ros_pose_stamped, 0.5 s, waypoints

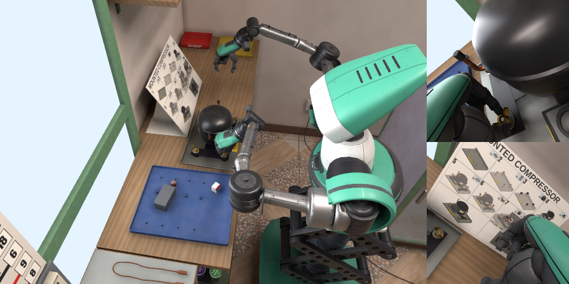R 486 -477 1039, -1 0 -100, 100 0 -1, 30, tips 15 16 125, 15 78 125, 6 44 74, -10 40 66, -21 39 59. L 449 -158 859, 0 -1 -100, -100 -4 0, 4, tips 16 -33 124, 16 -60 125, 6 -44 63, -10 -43 56, -22 -42 51. Base. Camera 374 719 1848, 9 -68 -73, -99 -14 0
right_pose: {position: {x: 0.4858, y: -0.4768, z: 1.0387}, orientation: {x: -0.707, y: -0.708, z: 0.002, w: 0.004}}
right_gripper: {position: 0.0303}
right_thumb: {thumb_x: 0.0154, thumb_y: 0.0156, thumb_z: 0.1246}
right_index: {index_x: 0.0150, index_y: 0.0783, index_z: 0.1252}
right_middle: {middle_x: 0.0059, middle_y: 0.0436, middle_z: 0.0740}
right_ring: {ring_x: -0.0096, ring_y: 0.0403, ring_z: 0.0656}
right_little: {little_x: -0.0214, little_y: 0.0392, little_z: 0.0594}
left_pose: {position: {x: 0.4489, y: -0.1578, z: 0.8590}, orientation: {x: 0.720, y: -0.694, z: 0.002, w: 0.004}}
left_gripper: {position: 0.0040}
left_thumb: {thumb_x: 0.0156, thumb_y: -0.0331, thumb_z: 0.1243}
left_index: {index_x: 0.0156, index_y: -0.0597, index_z: 0.1253}
left_middle: {middle_x: 0.0061, middle_y: -0.0445, middle_z: 0.0631}
left_ring: {ring_x: -0.0105, ring_y: -0.0426, ring_z: 0.0559}
left_little: {little_x: -0.0221, little_y: -0.0419, little_z: 0.0509}
base: {forward: 0.0000, left: 0.0000, turn_left: 0.000}

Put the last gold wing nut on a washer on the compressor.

right_pose: {position: {x: 0.4859, y: -0.4768, z: 1.0388}, orientation: {x: -0.707, y: -0.708, z: 0.002, w: 0.004}}
right_gripper: {position: 0.0306}
right_thumb: {thumb_x: 0.0149, thumb_y: 0.0152, thumb_z: 0.1249}
right_index: {index_x: 0.0146, index_y: 0.0785, index_z: 0.1254}
right_middle: {middle_x: 0.0059, middle_y: 0.0436, middle_z: 0.0741}
right_ring: {ring_x: -0.0096, ring_y: 0.0404, ring_z: 0.0656}
right_little: {little_x: -0.0209, little_y: 0.0390, little_z: 0.0591}
left_pose: {position: {x: 0.4479, y: -0.1582, z: 0.8612}, orientation: {x: 0.720, y: -0.694, z: 0.003, w: -0.001}}
left_gripper: {position: 0.0103}
left_thumb: {thumb_x: 0.0156, thumb_y: -0.0276, thumb_z: 0.1243}
left_index: {index_x: 0.0150, index_y: -0.0657, index_z: 0.1257}
left_middle: {middle_x: 0.0060, middle_y: -0.0445, middle_z: 0.0641}
left_ring: {ring_x: -0.0105, ring_y: -0.0416, ring_z: 0.0559}
left_little: {little_x: -0.0216, little_y: -0.0418, little_z: 0.0508}
